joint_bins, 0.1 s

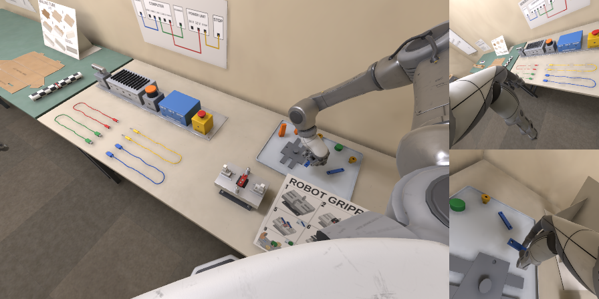R joints 73 68 -122 83 -77 71 -2, 422 -487 62, 1 0 -100, -92 -40 -1, 0, tips 18 40 122, 19 64 123, 7 48 68, -11 47 60. L joints 3 76 9 144 62 -85 51, 473 398 372, 0 0 -100, -100 0 0, 104, tips 9 10 133, 25 -112 135, 6 -113 135, -11 -113 131. Torso joints 840. Base. Camera 125 -22 729, 56 -18 -81, -30 -95 0

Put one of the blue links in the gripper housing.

129 129 131 131 134 130 138 0 128 128 128 128 128 128 128 128 128 128 128 128 128 128 128 128 128 128 128 255 128 128 128 128 128 128 128 128 128 128 128 128 128 128 128 128
